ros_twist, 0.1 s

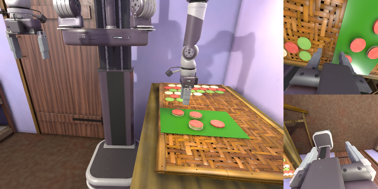R 347 -224 302, 0 0 -100, 0 -100 0, 94. L 243 397 88, -1 1 -100, 100 -7 -1, 59. Base. Camera 924 198 377, -93 -1 -37, -2 100 1

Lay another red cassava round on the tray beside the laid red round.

right_twist: {linear: {x: 0.000, y: 0.000, z: 0.000}, angular: {x: 0.00, y: 0.00, z: 0.00}}
right_gripper: {position: 0.094}
left_twist: {linear: {x: 0.177, y: -0.116, z: -0.011}, angular: {x: 0.00, y: 0.00, z: 0.00}}
left_gripper: {position: 0.059}
cmd_vel: {linear: {x: 0.000, y: 0.000}, angular: {z: 0.00}}
